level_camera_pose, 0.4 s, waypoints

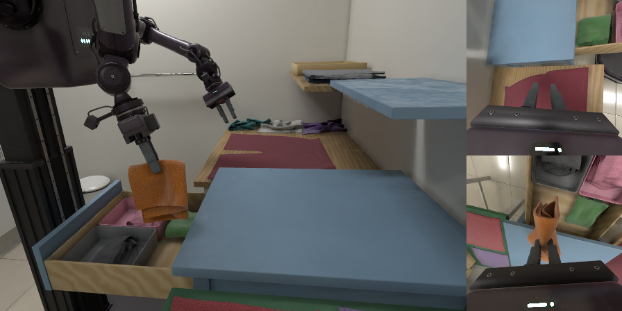R -186 231 604, 34 94 -10, -14 15 98, 13. L -21 211 1028, 39 79 -48, -86 50 12, 24. Base. Camera 510, -1 33 94, 100 4 0
R453558401534594490486515598013 L495553507539579452414550512024 B500500500

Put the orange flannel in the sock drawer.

R451565397536593494479514597009
